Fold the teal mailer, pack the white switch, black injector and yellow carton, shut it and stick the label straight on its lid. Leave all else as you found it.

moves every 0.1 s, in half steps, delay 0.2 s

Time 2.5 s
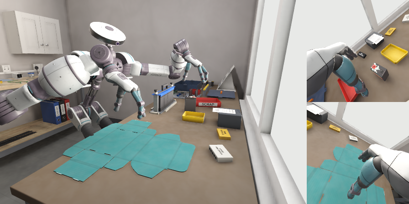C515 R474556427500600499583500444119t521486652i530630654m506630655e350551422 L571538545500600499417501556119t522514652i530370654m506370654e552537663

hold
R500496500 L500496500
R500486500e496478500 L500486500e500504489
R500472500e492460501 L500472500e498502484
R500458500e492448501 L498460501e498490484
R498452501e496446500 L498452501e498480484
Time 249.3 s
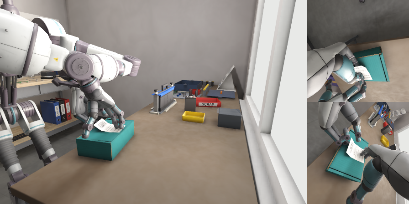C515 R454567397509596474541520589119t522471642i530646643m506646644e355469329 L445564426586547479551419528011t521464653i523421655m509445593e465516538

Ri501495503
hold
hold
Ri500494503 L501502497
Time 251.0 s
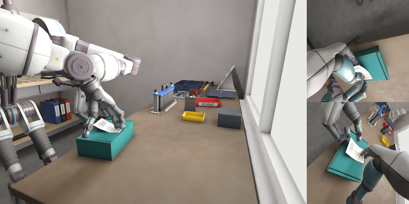C515 R455567398509596474542520589119t521471642i530646643m506646644e355469329 L446564427584547472554419524011t521464653i523420655m509445593e465514543

L500502494504496499500
L498500484509486496500
L495500476515478494500
L496500472518474495500
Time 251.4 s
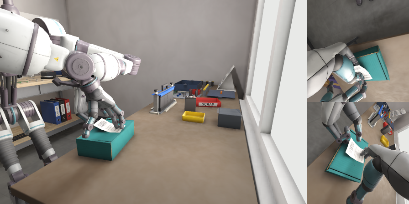C515 R455567398509596474542520589119t521471642i530646644m506646644e355469329 L446564427584547473553419523011t521464653i523420655m509445593e465514542

L494502472518474495500
L495502474518474495500e500504404
L497502480515478494500
Ri500491503
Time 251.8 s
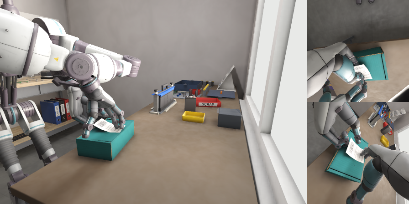C515 R455567397509596474542520589119t521471642i530646644m506646644e355469329 L444564422589546495546414522011t521464653i523420655m509445593e465516519

hold
hold
Lt500497500i500502500
Lt500496500i500504500
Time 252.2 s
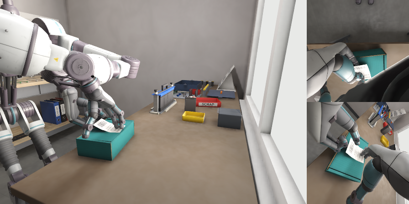C515 R455567398509596474542520589119t521471642i530645643m506646644e355470329 L444564421590544504542412521011t521464653i523420655m509445593e465516514

Lt500496500
Lt500496500i500504500
Lt500496500i500504500
Lt500496500i500504500
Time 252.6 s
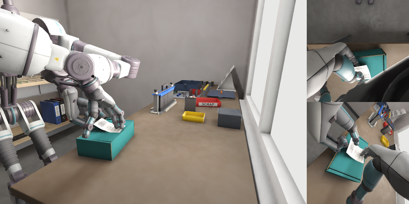C515 R455567398509596474542520589119t521471642i530645643m506646644e355469329 L444564421590544504542412521005t521460653i524423655m509445593e465516514

Ri501492504 Lt500496500i500504500
Lt500496500i501504500
Lt500496500i501504500
Lt500496500i501504500
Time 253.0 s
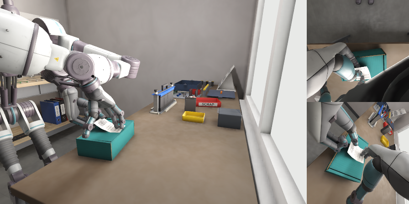C515 R455567398509596474542520589119t521471642i530645643m506646644e355469329 L444564421590544504542412521000t521456653i524428655m509445593e465516514

Lt500496500i500504500
Lt500496500i500504500
Lt501495498i501506498m500500499
Lt502483493i503518492m500500496
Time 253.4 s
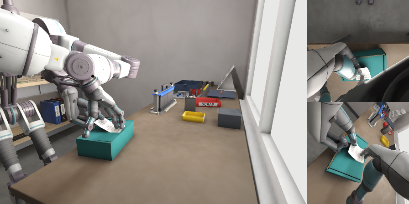C515 R455567398509596474542520589119t521471642i530645644m506646644e355469329 L444564421590544504542412521000t522451653i525432655m509445593e465516514

Lt504471486i506529485
Ri500492504 Lt504468485i506531483m500500496
Li506531484m500500496
R492500486 Lt504470486m500500496
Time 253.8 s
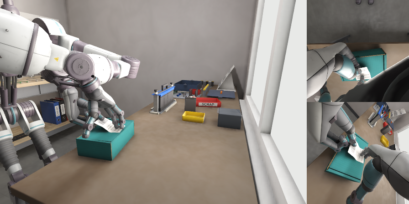C515 R455567398509596474542520589119t521471642i530645644m506646644e355469329 L444564421590544504542412521000t522449652i525434654m509445589e465516514

R480474471 Lm500500496
R467464453e459466481 Lt504473487i505527486m500500496
R455472442i500503499e446474476 Lt503479491i504521490m500500496
R453498445i500506497e448494477 Lt502486495i502515494m500500496
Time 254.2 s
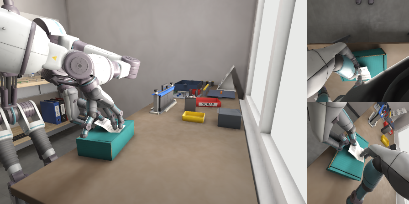C515 R453566395508596473542522588119t521471642i530639647m506646644e353468328 L444564421590544504543412521000t522449652i526435654m509445585e465516514

R465520458i500506497 Lt502488496i502513495m500500496
R484530474i500504498 Lm500499497
R495540491 L500502500
R500530500 L504496500
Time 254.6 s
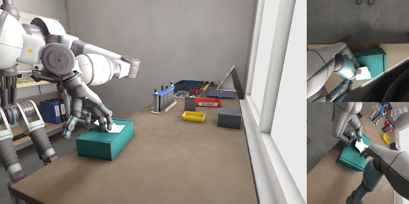C515 R445563385508595471542524588119t521471642i530643645m506646644e342466324 L444564421590544504542412521000t521449652i525434654m509445580e465516514

R500518500 L512490498
R499518498 L516484496
Ri501502499 L516482498
L513480499
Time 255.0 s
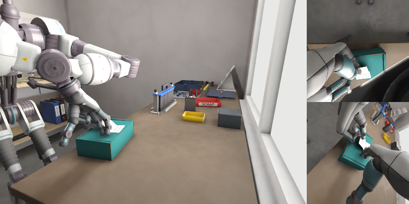C515 R444567384509596473542521588119t521471642i529644644m506646644e340470323 L445562420590544504542412521000t521449652i525434654m509444578e465514514

L508480499
Ri502502499 L505474502500508500500
L501470513500522500500
Ri502503499 L500474517500526500500
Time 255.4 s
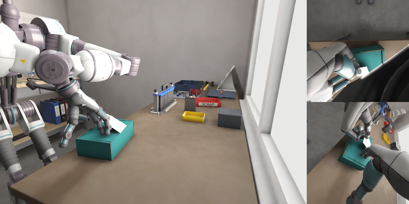C515 R444567384509596474542520589119t521471642i529644644m506646644e340470322 L447558420590544504543412521000t521449652i525434654m509444578e466512515

L501488513500516500500
Ri502502500
Ri503503499
hold
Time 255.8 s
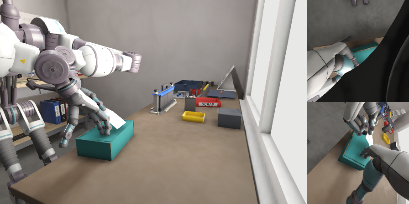C515 R444567384509596474542520589119t521471642i529644644m506646644e340470322 L447554422589544491545412515000t521449652i525434654m509444578e467509521

Ri503503499
hold
L503500503
Ri503503499
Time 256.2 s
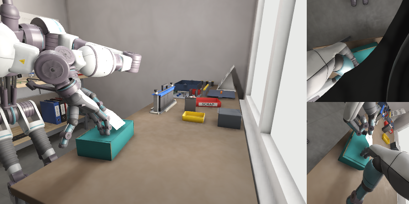C515 R444567383509596474542520589119t521471642i530645644m506646644e340470322 L447554422589544492545412515000t521449652i525434654m509444578e468509521

hold
Ri503504499
hold
L502504499
L501514502500504500500
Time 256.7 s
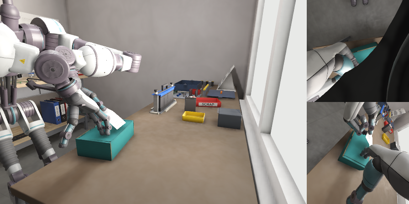C515 R444567383509596474542520588119t521471642i530645644m506646644e340470322 L447554422589544492545412515000t521449652i525434654m509444578e468509521

L497524503503508501500
L496530506503512501500
L497528503502510499500
L499520503500506500500
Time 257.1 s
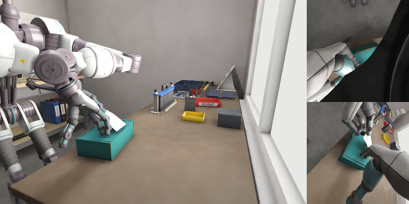C515 R444567383509596474542520588119t521471642i530646644m506646644e340470322 L446557423589544488546412512000t521449652i525434654m509444578e467510522

Ri503502499
hold
hold
hold
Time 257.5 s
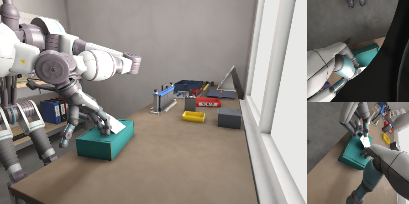C515 R444567384509596474542520588119t521471642i530647643m506646644e340470322 L445560423589544486546412511000t521449652i525434654m509444578e467511523

Ri502499500 Lt503490497i502510497
Lt501497499i501503499
Ri501498501 Lt500501500i500499500
Ri501497502m500500501
Ri500496502 Lt500501500
Lt500501500i500499500
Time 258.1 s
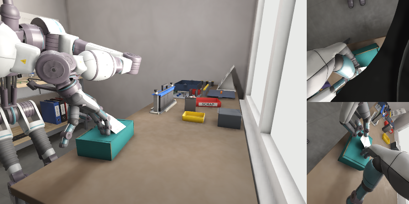C515 R444568384509596474542520588119t522471642i531648642m506646644e340470322 L446560423589544486546412511000t521450652i525433655m509444578e467511524

Ri500495502 Lt500503500i499497500
Rm500501500 Lt500507500i499492500m500502503
Ri500495503 L502502499t500511501i498486500m500501505
Rm500502500 Lt500510501i498485500m500501510
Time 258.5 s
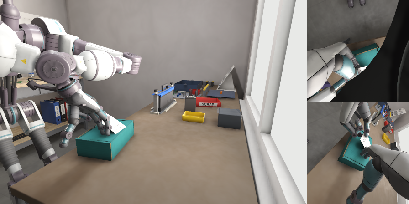C515 R444568384509596474542520588119t522471642i531647642m506645645e340470322 L446560423589544486546412511000t521453652i525431654m509444578e467511524

Ri499494503 Li498488499
Ri499494503 Lm500500504
Ri499493503 Li499497500m500500503
Rm501502500 Li500500501m500500503
